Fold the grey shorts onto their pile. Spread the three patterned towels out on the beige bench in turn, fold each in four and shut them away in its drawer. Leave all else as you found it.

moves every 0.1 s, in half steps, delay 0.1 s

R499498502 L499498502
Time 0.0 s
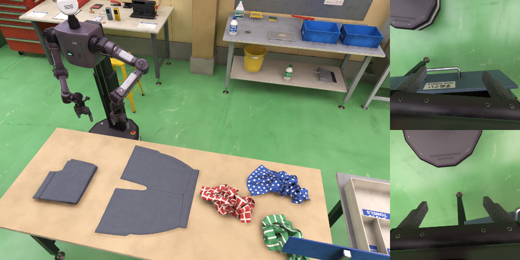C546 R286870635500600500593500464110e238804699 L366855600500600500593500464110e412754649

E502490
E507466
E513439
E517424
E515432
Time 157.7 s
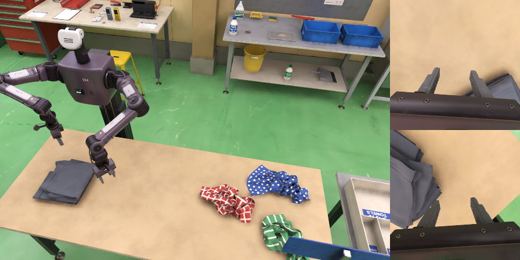C546 R291818529500600500452500588060e227720551 L381820460499600500422499438060e430725510

hold
hold
B496502500
B489506500
B481510499
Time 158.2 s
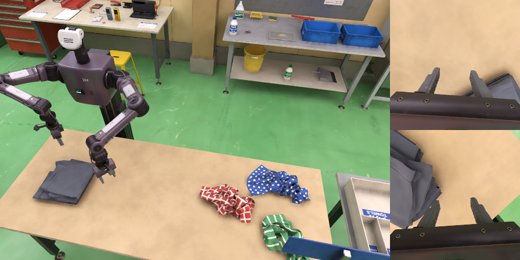C546 R291818530500600500452500588060e228720551 L381821460500600500422500438060e431725510

B473514499
B465518500
B458522500
B453525499
B449527499
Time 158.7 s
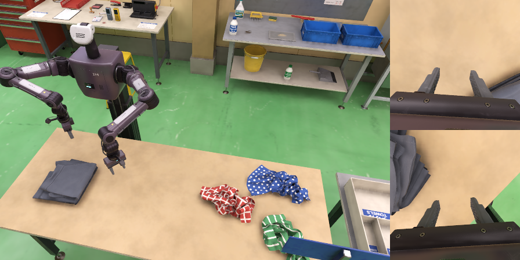C546 R306818549500600500453500588060e243720571 L396820479499600500422499438060e446725529

B446529499
R500498502 B443530499
B441531499
B440531500
B441531500
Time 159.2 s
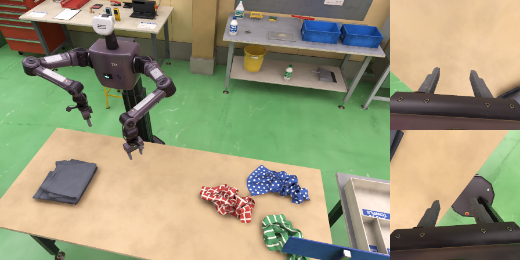C546 R327818574500600500453500588060e261720593 L417820504499600500421499438060e464725551

B443530499
B446528499
B450526499
B455523500
B462520500
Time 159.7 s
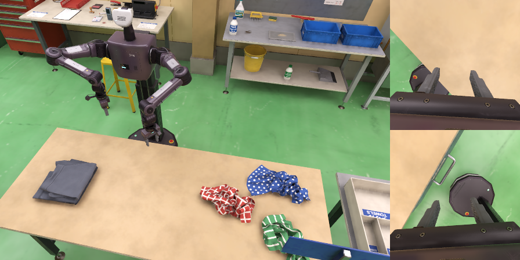C546 R350818603499600500453500588060e287720625 L440820533499600500421499438060e489725582

B468517500
B475513499
B483509499
B492505500
hold
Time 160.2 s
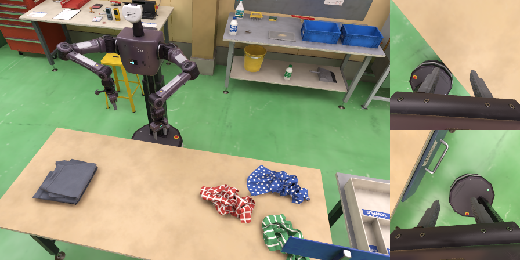C546 R359818613499600500453500588060e295720635 L448820543499600500421499439060e497725592

hold
hold
hold
hold
hold
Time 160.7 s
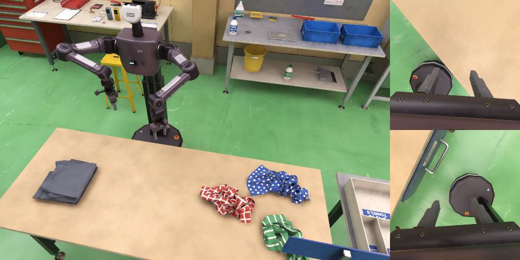C546 R358818613500600500453500588060e295720635 L448821542499600500421499439060e498725592

hold
hold
hold
hold
R499520513492508500497
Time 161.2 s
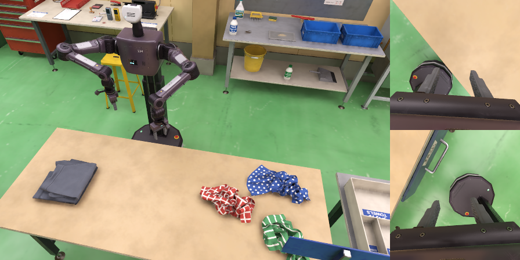C546 R359818613500600500453500588060e295720635 L448821543499600500421499439060e498725592

R497542523484516499500
R493550524480518500500
R492550518480518500500
R493552514482518500500
R494552511481518498496
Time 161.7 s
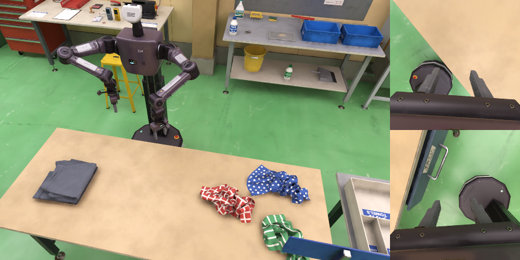C546 R357831617498599483468515594057e293729637 L448820543499600500421499438060e498725592

R494552509479518498500
R493550508480518500500e488558521
R493550504482518500500e486564532
R493552504482516500497e487558535
R496552499480516500500e490548531
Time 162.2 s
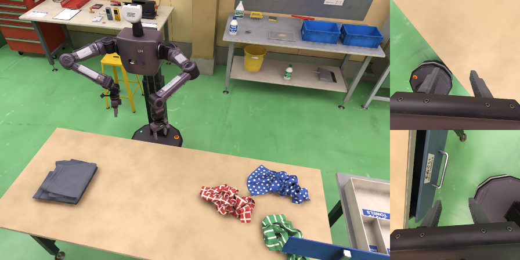C546 R356845619495595468483531594050e290742642 L448821543499600500421499439060e498725592

R498552498479518498500e496536521
R500550498479514498500e513514483
R499544494479508498500e529500453
R499538488479504496497e526516468
R499536486479504496500e511546506
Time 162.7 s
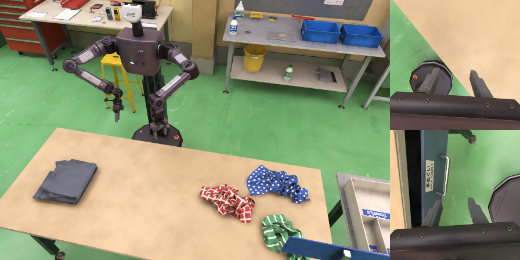C546 R355859618491587452495548588047e292750642 L448820543499600500421499439060e498725592

R495534487481506498500e509562523
R493536485479506498500e518564517
R493544479475506497500e534570505
R492552473471508496497e544574505
R493554465471510496500e545576517
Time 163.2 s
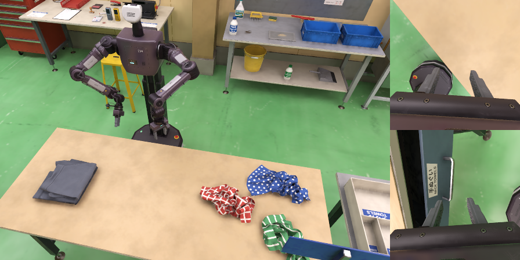C546 R353870613489576436500564577044e298766644 L448820543499600500421499438060e498725592

R492554463471508496500e542576532
R490554461471508498500e541572540
R487554460471508498500e546570545
R487556458472508496500e556568550
R488548464477508497497e554556544
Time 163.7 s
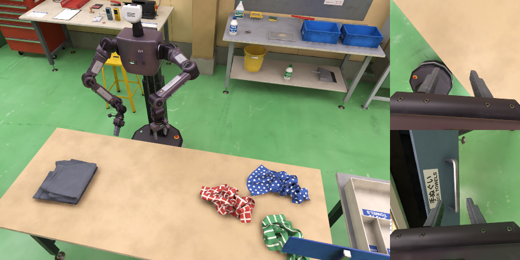C546 R349886602484556419507583556044e311786652 L448820543499600500421499439060e498725592

R494524483
R499506496
hold
hold
hold
hold
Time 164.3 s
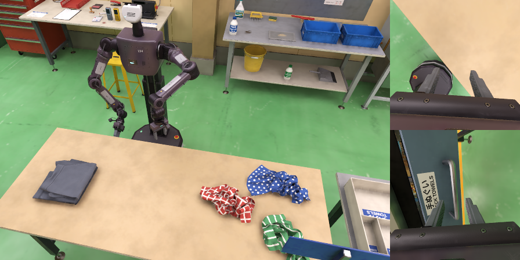C546 R348891598483550415510586549041e318794658 L448820543499600500421499439060e498725592

R496510482e507506505
R492522463498500500497e514510509
R491526457
R491526459
R491524459
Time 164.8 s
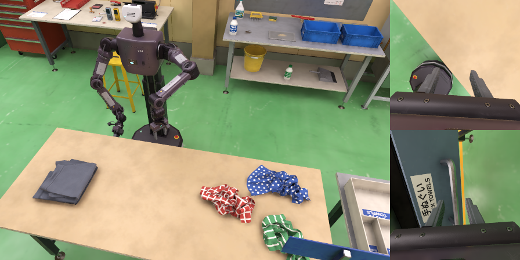C546 R346897589482549415510587548038e322796659 L448820543499600500421499439060e498725592

R492522461
R495514477
R499504494
hold
hold
R498498500500500500462
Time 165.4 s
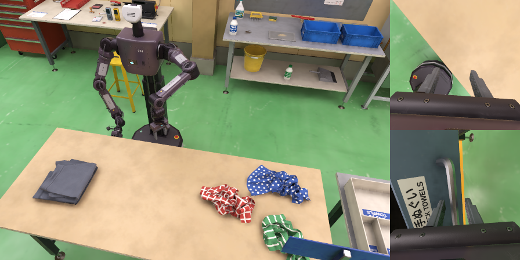C546 R345900583483550415510587549038e326798657 L448820543499600500421499439060e498725592

hold
R500498502
hold
hold
hold
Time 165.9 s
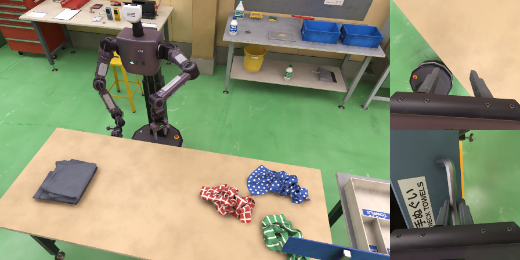C546 R345900583482550415510587549014e326798657 L448820543499600500421499438060e498725592

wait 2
R501500506
R502500508
R503500514
R505500522
R506500529
R508500539
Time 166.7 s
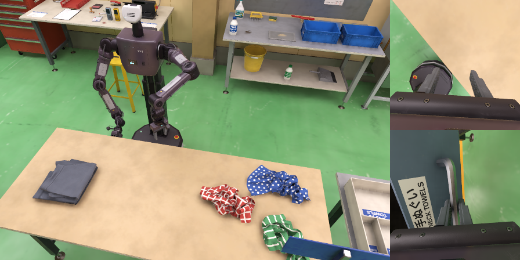C546 R345900583482549415510587549014e326798658 L448821542499600500421499438060e498725592

R511500551
R512500557
R513500561
R513500561
R514500567e495502513
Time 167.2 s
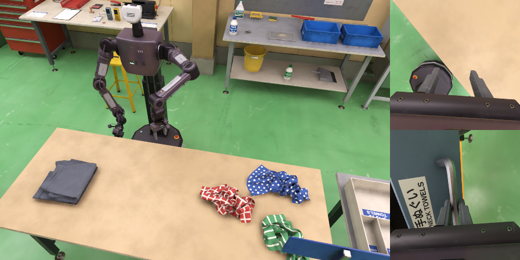C546 R347900592482549415510587548014e325799662 L448820542499600500421499438060e498725592

R514500567e497502513
R511500551
hold
hold
hold
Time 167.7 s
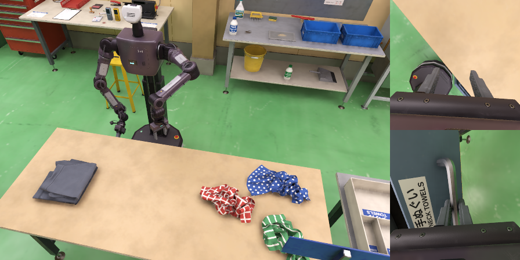C546 R348900599482549415510587548014e325799663 L448820543499600500421499439060e498725592

R509500541
R513500563
R516500576e500508539
R516500574e500508541
R516500574e503506534
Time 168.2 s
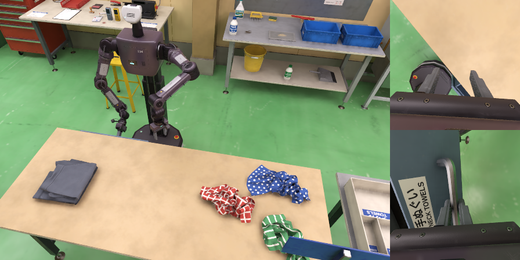C546 R350900608482549415510587548014e326801669 L448821542499600500421499439060e498725592

R515500572e503506534
R515500572e504506540
R516500574e506504538
R516500574e506504540
R515500572e505504544
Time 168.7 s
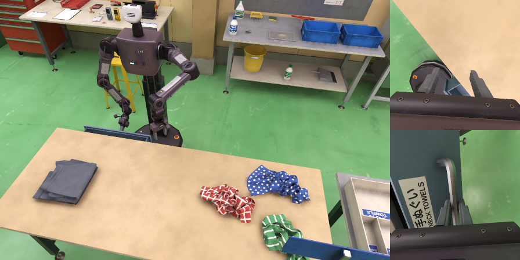C546 R353900622482549415510587548014e329803678 L448821542499600500421499438060e498725592

R516500574e508502545
R516500574e510500547
R516500574e510500549
R515500570e510500545
R511500553e506498529
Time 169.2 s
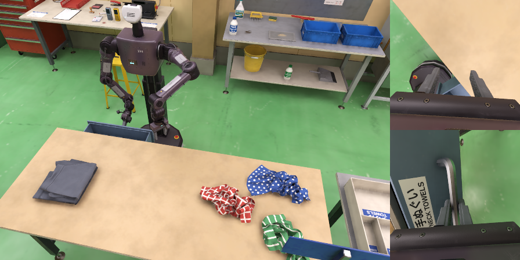C546 R356900634482549414510587548014e331804687 L448821542499600500421499439060e498725592

hold
hold
hold
R508500539
R512500555e509496535
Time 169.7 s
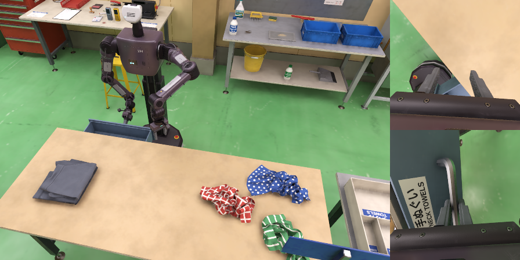C546 R357900639482549414510587548014e333804691 L448821542499600500421499439060e498725592

R511500551
hold
hold
hold
R508500537
